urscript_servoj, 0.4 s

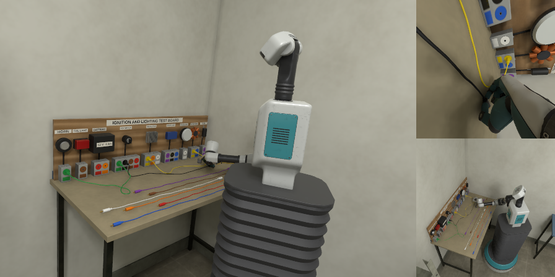R joints -3 40 89 -11 -75 34, 352 -605 0, -36 -48 -80, 79 -61 1, 1, tips 18 35 106, 18 59 107, 6 43 73, -10 40 65, -21 40 59. Torso joints 339. Base. Camera 36 996 555, 21 -95 -22, -96 -24 12
servoj([-0.0482, 0.6956, 1.5531, -0.1885, -1.3020, 0.6019])
rq_move(251)
set_thumb([0.018, 0.035, 0.106])
set_index([0.018, 0.059, 0.107])
set_middle([0.006, 0.043, 0.073])
set_ring([-0.010, 0.040, 0.065])
set_little([-0.021, 0.040, 0.059])
set_torso([0.339])
set_base([0.000, 0.000, 0.0000])

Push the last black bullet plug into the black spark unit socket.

servoj([-0.0434, 0.7207, 1.6223, -0.1255, -1.3031, 0.4505])
rq_move(255)
set_thumb([0.018, 0.043, 0.102])
set_index([0.020, 0.050, 0.103])
set_middle([0.007, 0.043, 0.069])
set_ring([-0.010, 0.040, 0.061])
set_little([-0.021, 0.040, 0.055])
set_base([0.000, 0.000, -0.0002])
